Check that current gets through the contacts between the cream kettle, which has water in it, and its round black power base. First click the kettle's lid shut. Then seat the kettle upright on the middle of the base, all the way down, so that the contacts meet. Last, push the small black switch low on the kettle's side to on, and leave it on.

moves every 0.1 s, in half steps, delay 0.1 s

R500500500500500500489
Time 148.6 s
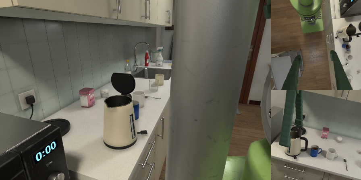C520 R591492406500600500406500535140e562417314

R491506505500504503500
R478516514498510507468
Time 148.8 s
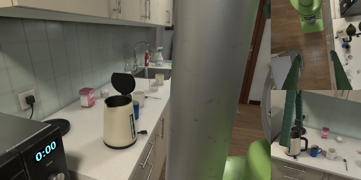C520 R591492406500600500406500535140e562417314

R460528524498518513500
R446538532497524518460
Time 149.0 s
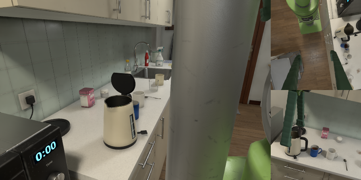C520 R588494408497600499408497540140e563418316

R437542537497526521460
R434544540497528521460
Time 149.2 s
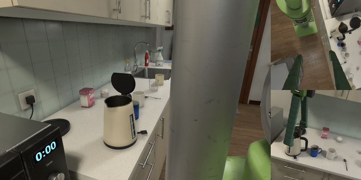C520 R581498412489599498413492549126e563419319

R431544540497530521460
R431544540497530524460
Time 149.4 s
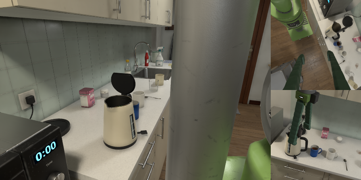C520 R576502415484599498418487556113e564421324

R433544541497530524460
R435544541495530522460
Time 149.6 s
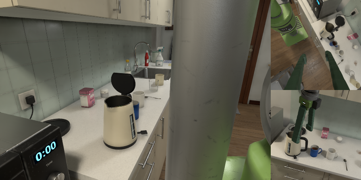C520 R568507420476597499426482565095e564422327

R434542543495530522460
R434540543497530524460
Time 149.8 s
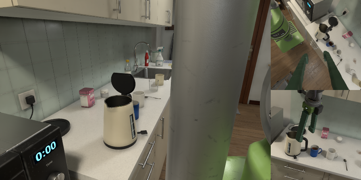C520 R561512424468595500436479574077e565424331

R434540543497530524460
R434542543495532522460
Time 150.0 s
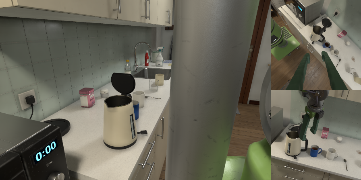C520 R552518430458591502450475583054e565426335

R432540544495532522460
R434540543495530522460
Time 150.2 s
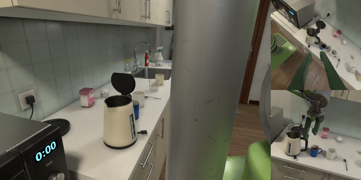C520 R544522435452587505462474589036e565428338

R435538541494530521500
R433538541492530522500
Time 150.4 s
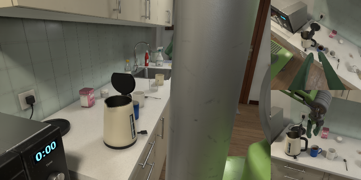C520 R539526439447584508471473592023e564430341

R433538541492530522500
R436538539492530522500
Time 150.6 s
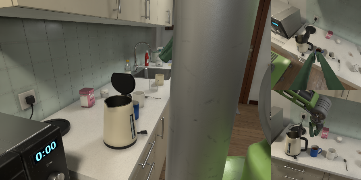C520 R529531444440579512487476596000e564432344

R432538534492530522500
R431538530491530523500
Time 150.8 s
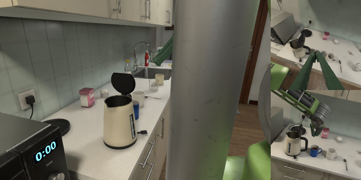C520 R524534448437576515496478597000e563434347

R427538522490530522500
R425536513490528522500
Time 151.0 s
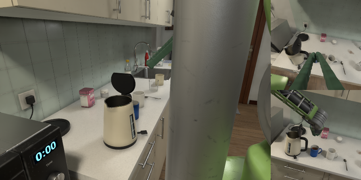C520 R516538451432571519509482598000e561436350

R425532501490526519500
R430530491489524517500
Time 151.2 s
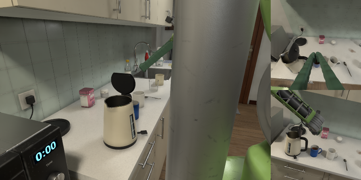C520 R506543453428565524523489597000e559437351

R443524485492518515500
R460516487495512510500
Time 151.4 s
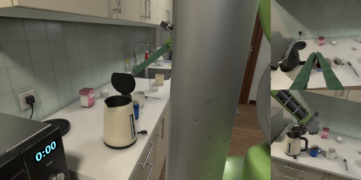C520 R498547451427562527532495595000e556437352

R478508492497506505500
R492502496
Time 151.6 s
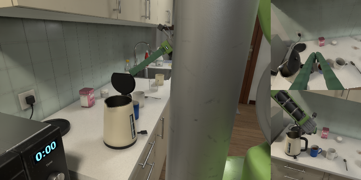C520 R495548450426561529535497594000e555437351

hold
hold
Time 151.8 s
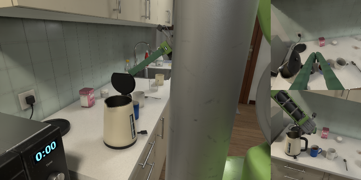C520 R494548450426560529536498593000e554437351

R499500496
R492502481
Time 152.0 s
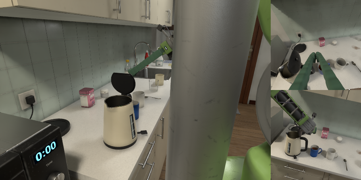C520 R494548450426560529535498594000e554437351

R481502461
R474502444
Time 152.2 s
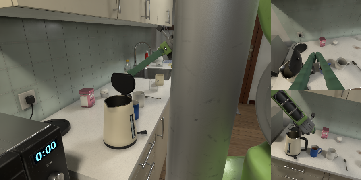C520 R493549447426560529535498593000e554436350

R470502434
R473498437500498500500
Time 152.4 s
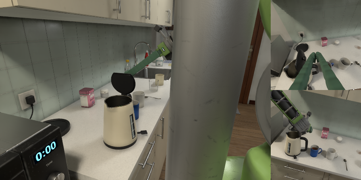C520 R490549442426560530536498593000e552434347

R477494441
R479492441
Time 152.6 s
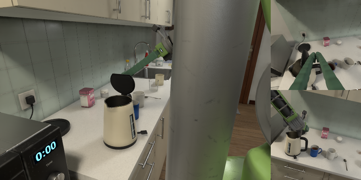C520 R487549435426560530536498593000e551430343

R481494440
R478504437
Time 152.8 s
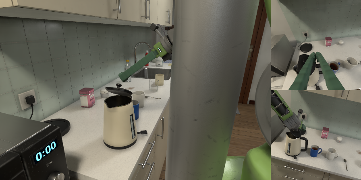C520 R484547427426560530535498594000e550428338

R478514437
R479522441
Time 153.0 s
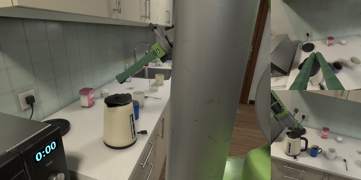C520 R482548420426560530535498594000e549425334

R482526450
R486528462
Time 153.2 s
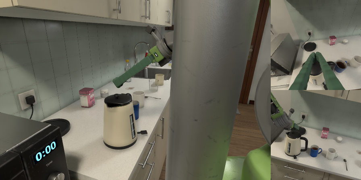C520 R480551414426560530535498594000e548424332

R490528472
R496524485
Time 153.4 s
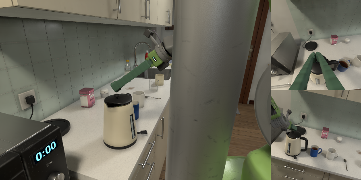C520 R478553411425560529535498594000e547424332

R499520496
hold
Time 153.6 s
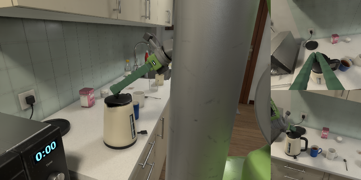C520 R478556409425560529535498594000e546425333

R500508500
hold
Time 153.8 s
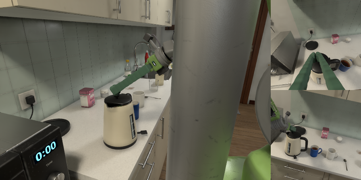C520 R478556409425560529535498594000e546425334

hold
R509494514499500498535
R520482530499500498538
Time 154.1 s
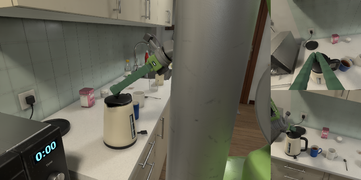C520 R478556409425560529535498594000e546425334

R544490546
R565510555
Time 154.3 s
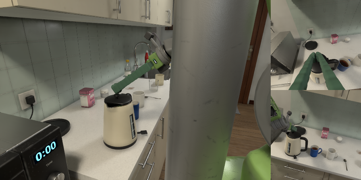C520 R480555412425560529535498594000e548425334

R577524563
R578530568
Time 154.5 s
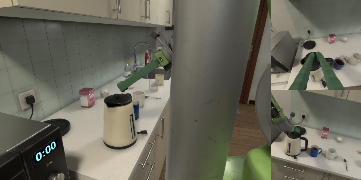C520 R487556418425560528534498594009e551427338

R570542564
R556556560
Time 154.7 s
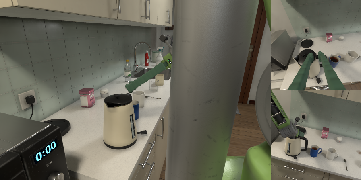C520 R493558423425560528534499594022e555432344

R526568546
R500570531
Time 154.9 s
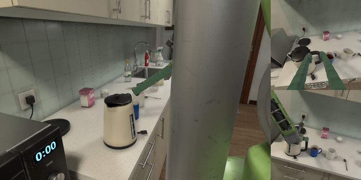C520 R502565432425560528534499594044e559438352

R490554516
R492536509
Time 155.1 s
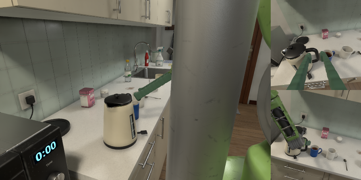C520 R502573435425560528534499594044e560444358

R497516505
hold
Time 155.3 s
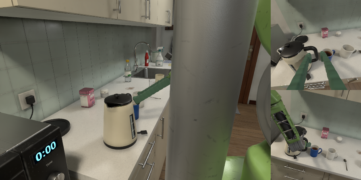C520 R502577436425560528534499594044e559446361

hold
hold
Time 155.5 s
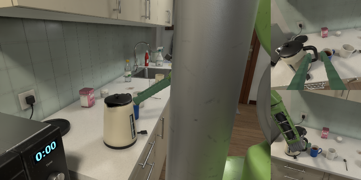C520 R501578437425560528534499594044e559447361

R485512504
R472522510
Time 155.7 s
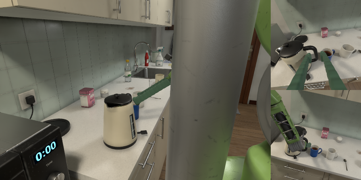C520 R501577437425560529535498594044e559446361

R462530514
R460532515
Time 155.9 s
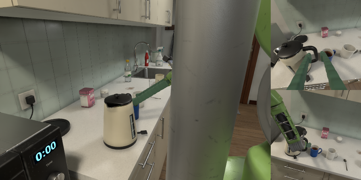C520 R498580438425560528534498594044e557448363

R459532516
R462530517500500500460
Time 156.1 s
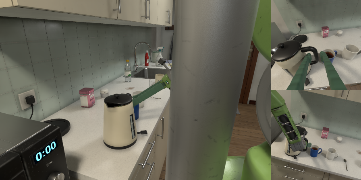C520 R494583439425560528534499594044e555451365

R468524511500500500460
R480516507500502500460
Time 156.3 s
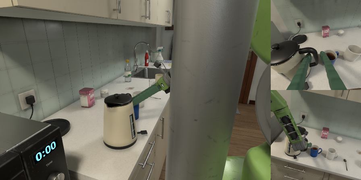C520 R489587441425560528534499594044e552455368

R490506503
R498502501503500500460
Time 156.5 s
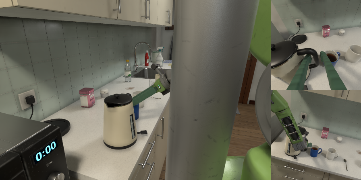C520 R487589442425560528534499594042e550456369

R501500502503500500465
R502500499500500500500
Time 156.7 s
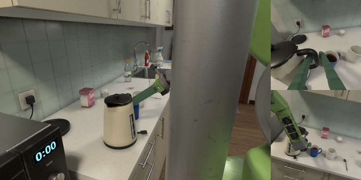C520 R486589442425560529534498594027e550456369

R500500500
hold
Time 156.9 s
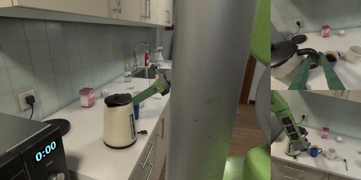C520 R487589442425560529534498594021e550456369

hold
R500482500
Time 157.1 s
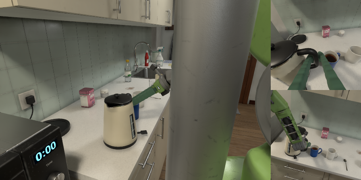C520 R487589442426560529534497594020e550456369

R500460500
R497434500
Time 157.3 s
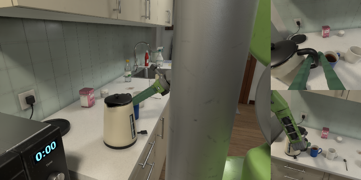C520 R487589442426560530534495594019e550456368

R489424496
R471426503493504504500
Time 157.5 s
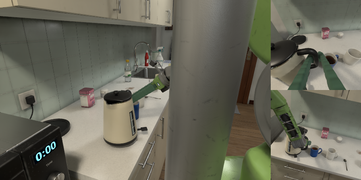C520 R487585443426560531534494594019e550451365

R447442508493506504500
R420464510491508505500
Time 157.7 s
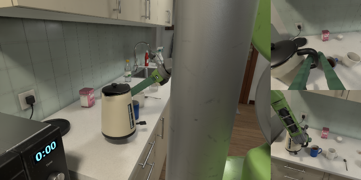C520 R484575443427560531535494593019e548447361

R404482513491508505500
R399490517493510504500
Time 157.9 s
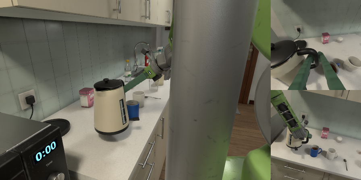C520 R475572444428560533538494592019e543445359

R397492514491508505500
R398490513490508506500
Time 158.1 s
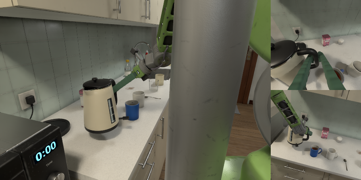C520 R464572447429560537542493591019e536445358

R399492514491508505500
R399492514492508506500
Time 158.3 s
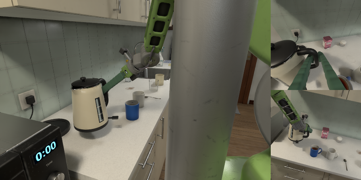C520 R453571448430560539545494589019e529447358

R398490513492510506500
R399492514492510506500
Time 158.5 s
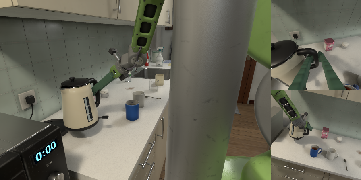C520 R442572450432560541548494588019e523449357

R398492513492508506500
R399490514491508508500
